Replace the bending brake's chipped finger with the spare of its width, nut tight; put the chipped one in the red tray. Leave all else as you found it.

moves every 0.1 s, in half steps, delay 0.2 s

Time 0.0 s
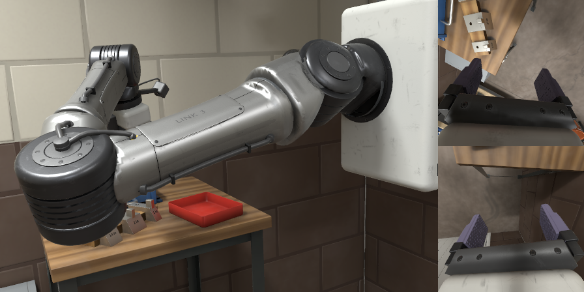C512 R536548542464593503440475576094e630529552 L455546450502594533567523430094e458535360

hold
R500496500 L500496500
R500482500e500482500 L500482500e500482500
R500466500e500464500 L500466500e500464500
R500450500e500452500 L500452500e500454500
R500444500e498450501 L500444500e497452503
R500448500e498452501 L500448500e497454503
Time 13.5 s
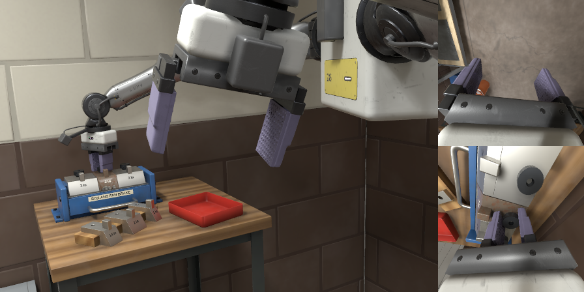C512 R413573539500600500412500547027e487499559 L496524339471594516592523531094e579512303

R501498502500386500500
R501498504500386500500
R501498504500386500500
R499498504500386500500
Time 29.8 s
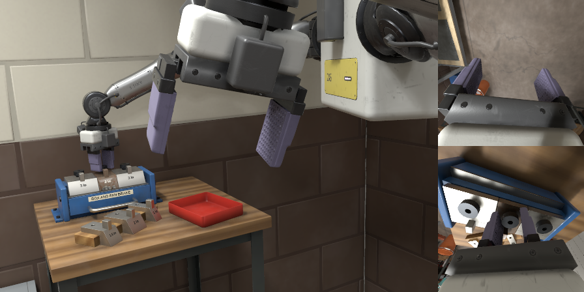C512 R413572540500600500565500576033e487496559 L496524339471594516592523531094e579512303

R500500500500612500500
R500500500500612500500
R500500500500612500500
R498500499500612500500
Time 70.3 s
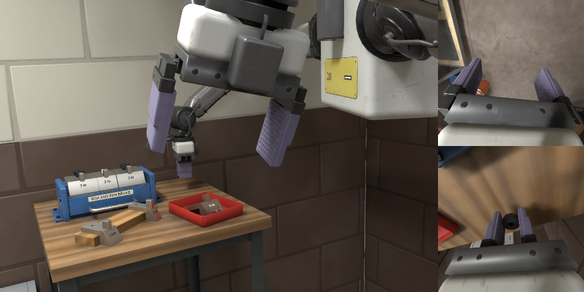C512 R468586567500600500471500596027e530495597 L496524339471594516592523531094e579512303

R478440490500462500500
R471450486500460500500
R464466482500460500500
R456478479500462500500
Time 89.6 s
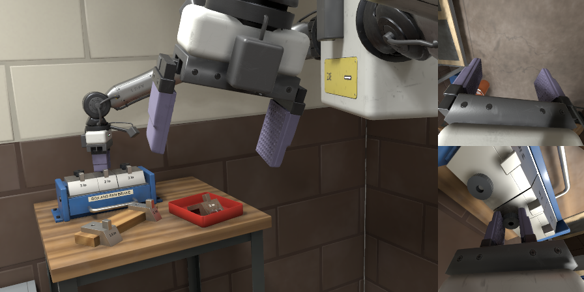C512 R413573540500600500506500400027e488501560 L496524339471594516592523531094e579513303

R500500500500610500500
R500500500500610500500
R500500500500610500500
R500500500500610500500
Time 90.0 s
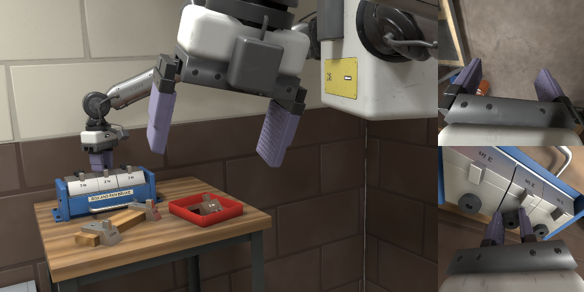C512 R413573539500600500449500414027e488500560 L496524339471594516592523531094e579513303

R500500500500612500500
R502500501500612500500
R501502502500610500500e495492496
R502502501500610500500
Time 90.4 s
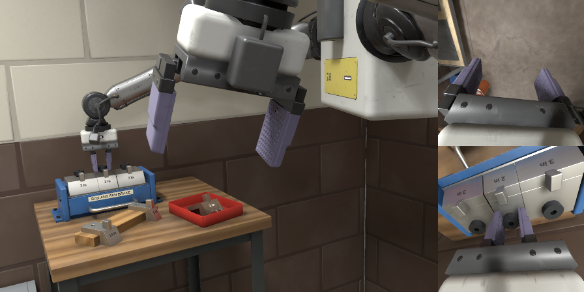C512 R413573539500600500403500475027e488499559 L496524339471594516592523531094e579513303

R502502501500610500500
R502502501500612500500
R502502501500612500500
R502502501500610500500
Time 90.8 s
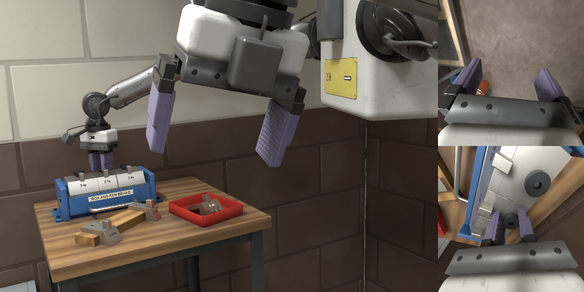C512 R413573539500600500414500550027e487498559 L496524339471594516592523531094e579513303

R504502501500610500500
R504502501501610498500
R504502501501612498500e495490495
R504502501500612500500
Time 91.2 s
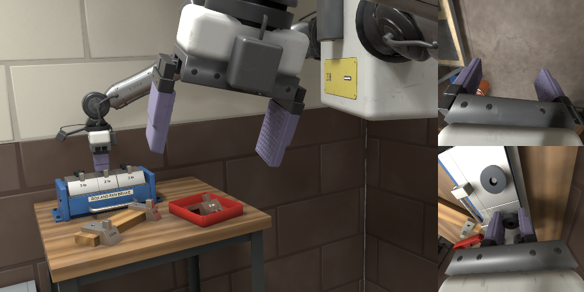C512 R413573540500600500475500597027e487498559 L496524339471594516592523531094e579513303

R504502499500610500500
R504502499498610499500
R502502499499610498500
R502502499499610498500
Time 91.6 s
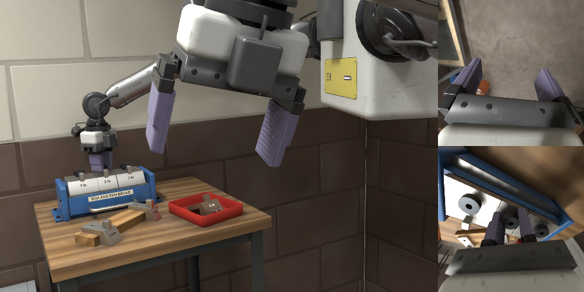C512 R413573540500600500551500586027e487496558 L496524339471594516592523531094e579513303

R502502499500612500500
R502502499500612500500
R502502499500610500500e497486495
R502502499500610500500
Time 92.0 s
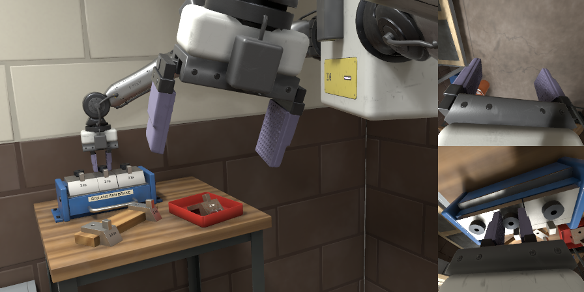C512 R413573540500600500597500524027e487495558 L496524339471594516592523531094e579513303

R502502499498610499500
R501502498498606499510
R501502498500584500506
R501502498500550500500
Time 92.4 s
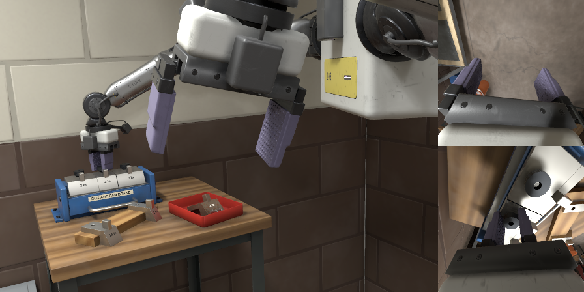C512 R413573540499600500586500449027e486493557 L496524339471594516592523531094e579513303

R500500500500486500500
R499498502500426500500
R501500502500394500500
R500500500500388500500
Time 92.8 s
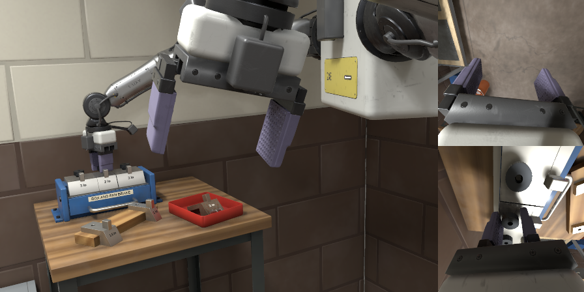C512 R413573539499600500577500436033e486492557 L496524339471594516592523531094e579513303

R500500500500390500500
R500500500500390500500
R500500500500390500500
R500500500500390500500e500504500
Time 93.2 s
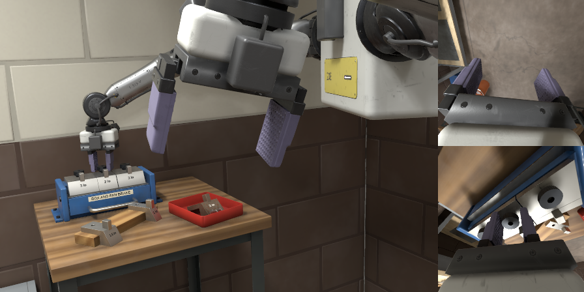C512 R413573540500600499600500509033e486494558 L496524339471594516592523531094e579513303

R500500500500390500500
R500500500500388500500
R500500500500388500500
R500500500500390500500
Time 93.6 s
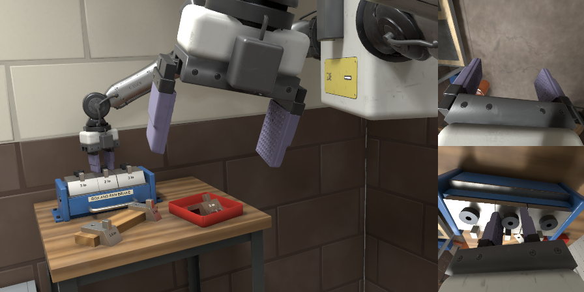C512 R413573540500600499564500577033e487496558 L496524339471594516592523531094e579513303

R500500500500390500500
R500500500500390500500
R500500500500390500500e500500500
R500500500500390500500
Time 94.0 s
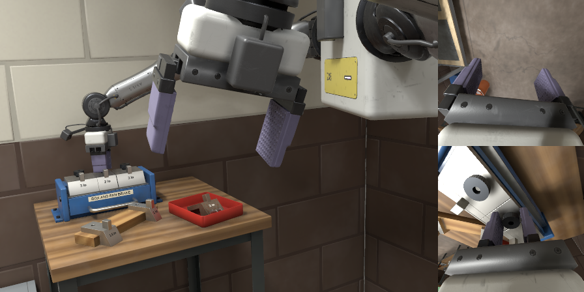C512 R413573540501600500490500600033e487497558 L496524339471594516592523531094e579513303

R500500500500388500500
R500500500500388500500
R500500500500390500500
R500500500500390500500
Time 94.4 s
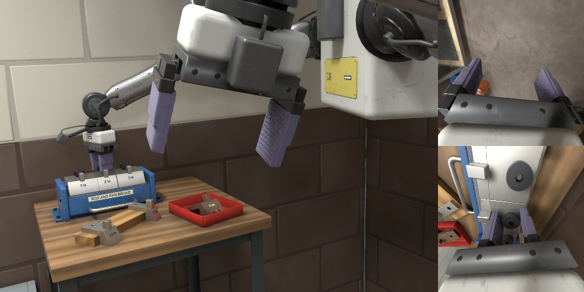C512 R413573540501600501423500563033e487498559 L496524339471594516592523531094e579513303

R500500500500390500500
R500500500500388500500
R500500500500388500500
R500500500500390500500e498496499
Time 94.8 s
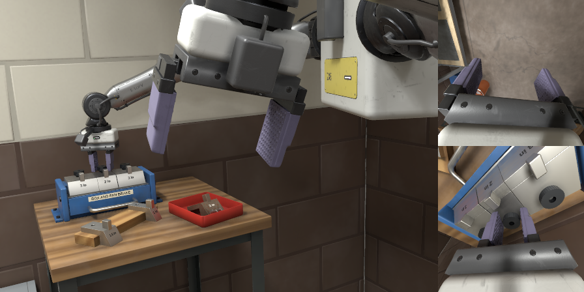C512 R413573540500600501400500490033e488499559 L497524339471594516592523531094e579513303

R500500500500390500500
R498500499500390500500
R500500500500390500500
R500500500500394500490
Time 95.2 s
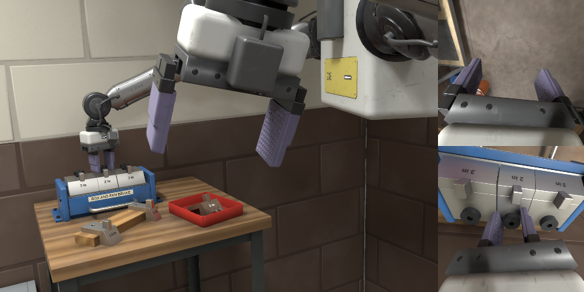C512 R413573540499600500437500422033e488499560 L496524339471594516592523531094e579512303

R500500500501416498500
R500502500501444498500
R500500500500472500500
R500500500
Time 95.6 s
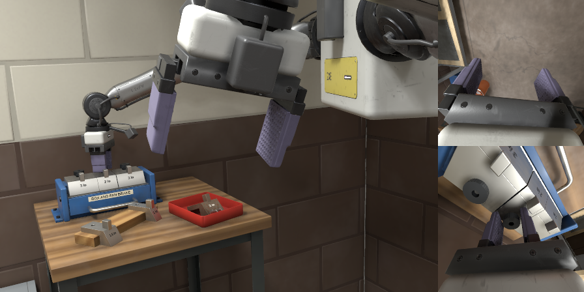C512 R413573540500600500498500400033e488500560 L496524339471594516592523531094e579513303

hold
R500500500500500500500
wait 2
R500500500500544500500
R500500500500588500500
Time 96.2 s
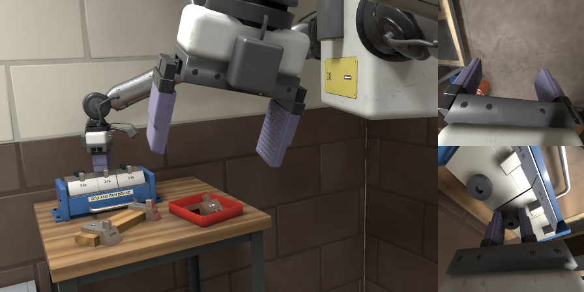C512 R413573540500600500506500400027e488501560 L496524339471594516592523531094e579513303

R500500500500610500500
R500500500500610500500
R500500500500610500500e497490497
R500500500500610500500
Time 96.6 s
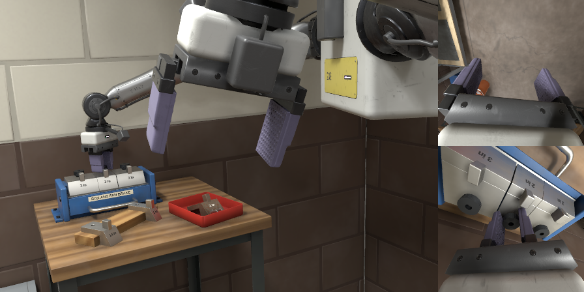C512 R413573540500600500450500414027e488501560 L496524339471594516592523531094e579513303

R502500501500610500500
R502500501500612500500
R502500501500612500500
R502500501500612500500
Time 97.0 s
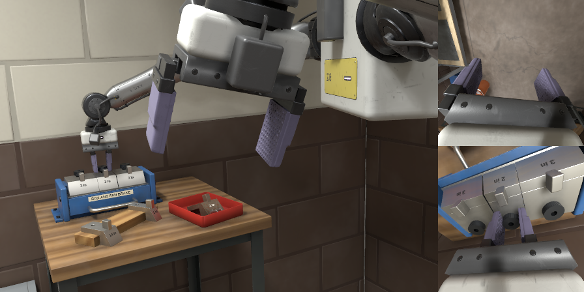C512 R413573539500600500403500474027e488499559 L496524339471594516592523531094e579513303

R502500501500610500500
R502500501500610500500
R502500501500610500500e497490497
R502500501500612500500
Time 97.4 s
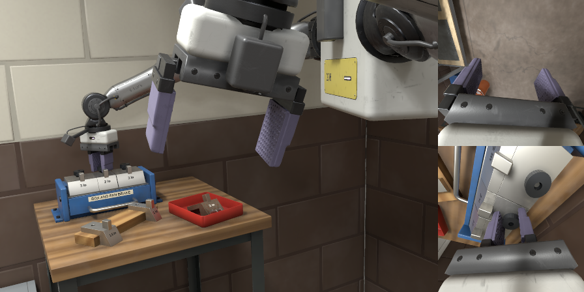C512 R413573539500600500414500551027e487499559 L496524339471594516592523531094e579513303

R502500501500612500500
R504500501500610500500
R504500501500610500500
R504500501501610498500
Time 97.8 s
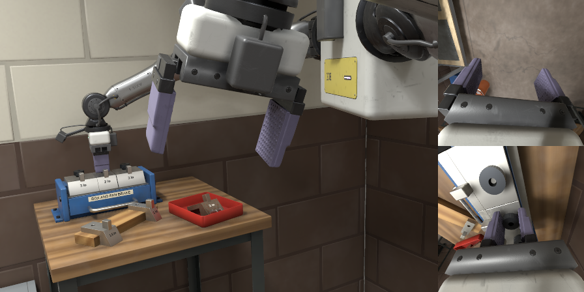C512 R413573540500600500475500597027e487498558 L496524339471594516592523531094e579513303

R502500499501612498500
R502500499500610500500e497490497
R502500499500610500500
R502500499498610499500
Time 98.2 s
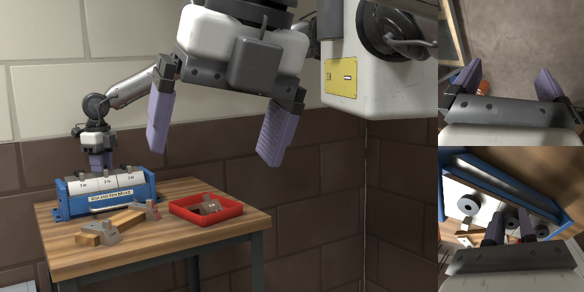C512 R413573540500600500551500586027e487497558 L496524339471594516592523531094e579513303

R502500499498612499500
R502500499500612500500
R502500499500610500500
R502500499500610500500e495486495
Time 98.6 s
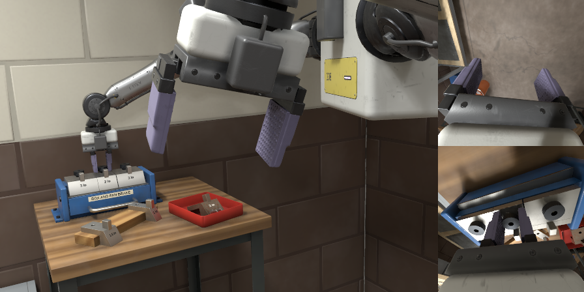C512 R413573540500600500597500524027e486495558 L496524339471594516592523531094e579513303

R502500499498610499500
R501500498498606499510
R501500498500584500505
R501500498500550500500
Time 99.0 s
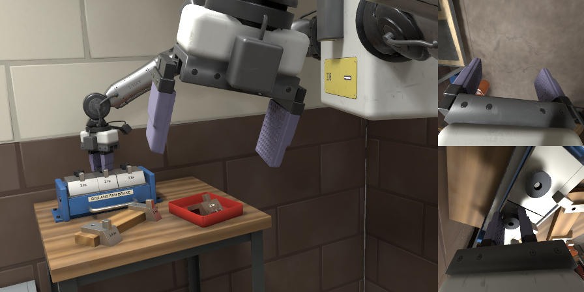C512 R413573540499600500586500449027e486493557 L496524339471594516592523531094e579513303

R501500498500484500500
R501500502500426500500
R501500502500396500500
R500500500500390500500
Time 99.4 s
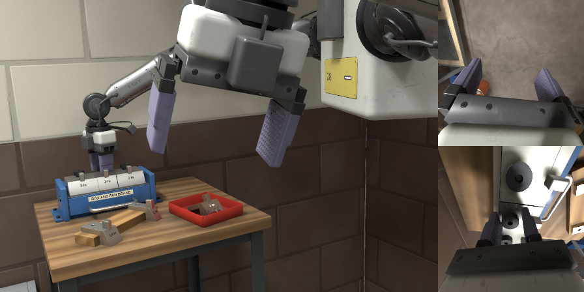C512 R413573539499600500577500436033e486493557 L496524339471594516592523531094e579513303

R499500498500390500500
R500500500500388500500
R500500500500388500500
R499500502500390500500
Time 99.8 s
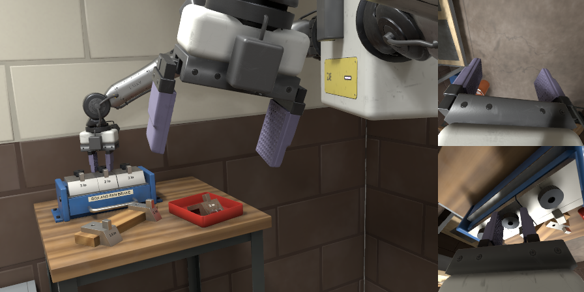C512 R413573539500600499600500509032e486495558 L496524339471594516592523531094e579513303

R500500500500390500500e500502500
R502502501500390500500
R500500500500390500500
R500500500500390500500
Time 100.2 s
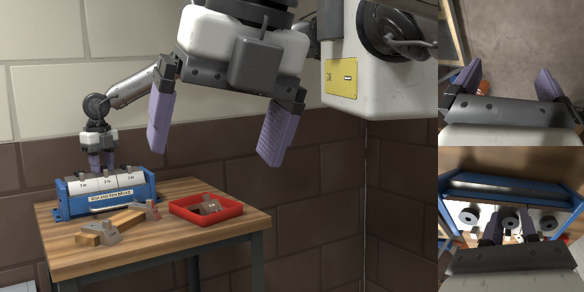C512 R413573540500600499564500577032e487496558 L497524339471594516592523531094e579513303

R500500500499388502500
R500500500500390500500
R499500502500390500500
R500500500500390500500
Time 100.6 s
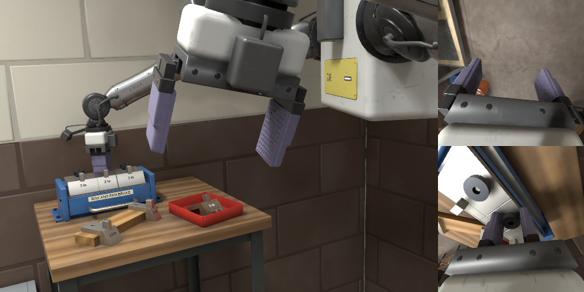C512 R413573540500600500490500600032e487498558 L496524339471594516592523531094e579513303

R500500500500390500500e502498501
R500500500500390500500
R498500499500388500500
R500500500500388500500
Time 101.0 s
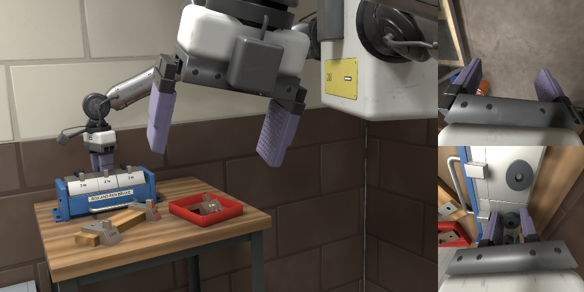C512 R413573540501600500423500564032e487499559 L497524339471594516592523531094e579513303

R500500500500390500500
R500500500500390500500
R500500500500390500500
R500500500500390500500
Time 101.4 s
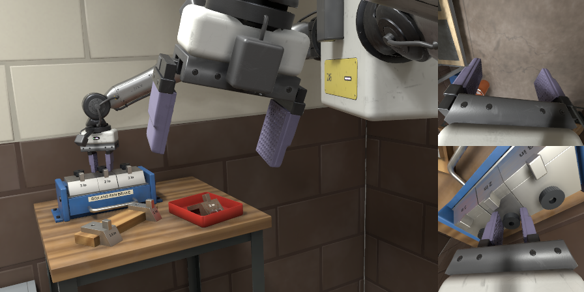C512 R413573540500600501400500490032e488499559 L496524339471594516592523531094e579513303

R500500500500390500500e498498499
R500500500500388500500
R500500500500388500500
R500500500500394500491
